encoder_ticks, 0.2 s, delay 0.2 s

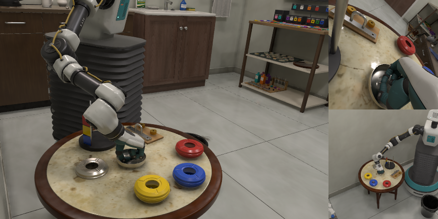R joints 19 52 68 91 -69 -80, 431 -506 502, 1 1 -100, 61 79 2, 0, tips 17 39 106, 20 51 107, 6 43 72, -10 40 64, -21 40 58. Torso joints 138. Base. Camera 791 -1237 1030, -30 87 -38, 93 35 6
2261,2640,2824,3082,1262,1134,0,17,39,106,20,51,107,6,43,72,-10,40,64,-21,40,58,138,0,0,2048

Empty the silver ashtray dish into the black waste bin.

2314,2523,2930,2605,1094,1352,0,20,57,94,24,34,94,7,43,67,-10,40,60,-21,40,55,137,0,0,2048
